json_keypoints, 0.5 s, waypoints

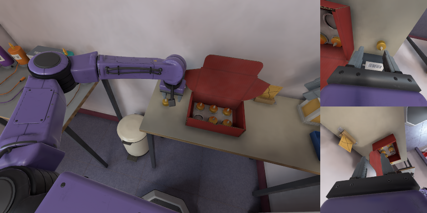R 585 -349 248, 13 40 -91, -95 30 -1, 40. L 552 101 91, 24 1 -97, -5 100 0, 56. Base. Camera 120 23 613, 56 18 -81, 30 -95 0
{"right": {"points": [568.9, -396.6, 357.0, 613.4, -357.6, 248.4, 556.1, -339.5, 248.0]}, "left": {"points": [522.5, 100.0, 207.5, 549.9, 139.4, 91.2, 553.8, 63.4, 91.2]}, "base": [0.0, 0.0, 0.000]}

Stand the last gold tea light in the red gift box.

{"right": {"points": [568.7, -396.7, 357.0, 613.3, -358.0, 248.2, 556.0, -339.9, 247.8]}, "left": {"points": [530.6, 131.6, 183.0, 557.8, 171.5, 66.7, 561.6, 95.5, 66.4]}}
